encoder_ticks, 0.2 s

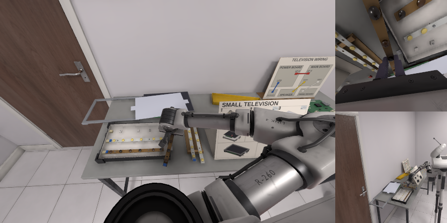R joints 87 108 -102 141 69 -67 -91, 603 -141 82, 33 -18 -93, 47 88 0, 17. Torso joints 632. Base. Camera 248 -20 625, 68 -18 -72, -25 -97 0
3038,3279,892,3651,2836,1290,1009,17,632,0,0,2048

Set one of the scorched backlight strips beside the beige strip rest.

3153,3244,871,3662,2816,1371,756,0,633,0,0,2048
